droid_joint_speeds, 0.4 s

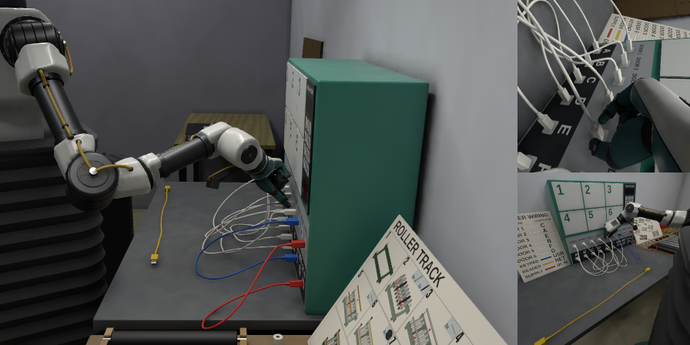R joints 6 40 103 55 -54 -71, 527 -391 963, 58 -29 -76, 45 89 0, 11, tips 15 29 124, 16 66 126, 7 45 64, -10 42 57, -22 41 52. Torso joints 432. Base. Camera -127 -1392 1386, 48 83 -28, 87 -49 2

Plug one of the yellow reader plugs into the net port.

[-0.19, 0.20, 0.30, -0.02, 0.05, 0.29, 0.88, 0.000, 0.002, 0.000, 0.000, -0.003, -0.001, 0.000, -0.002, 0.013, 0.000, 0.000, 0.010, 0.002, -0.005, 0.011, 0.000, 0.000, 0.000, 0.000]
